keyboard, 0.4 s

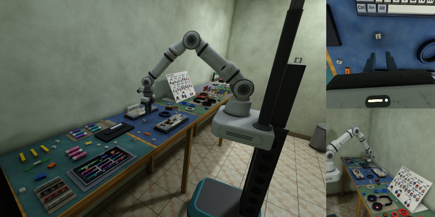R -91 445 1073, 1 100 0, 52 0 86, 25. Base. Camera 523, 1 36 93, 100 -3 0

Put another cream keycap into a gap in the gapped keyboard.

> a35 f28 w17 q3
